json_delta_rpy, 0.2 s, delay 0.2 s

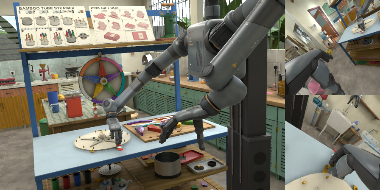R 502 -308 864, 0 0 -100, -13 99 0, 7, tips 17 35 123, 25 59 124, 6 59 124, -13 42 57. L 300 368 1083, 18 -10 -98, -86 47 -20, 96, tips 17 13 122, 29 -106 123, 6 -107 125, -18 -107 121. Base. Camera 504 1133 1381, -11 -98 -18, -99 12 -7

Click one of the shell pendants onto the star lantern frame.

{"right": {"position": {"x": -0.8, "y": -0.2, "z": -6.8}, "rotation": {"roll": 0.1, "pitch": 0.1, "yaw": 0.3}, "grip": 0.00}}
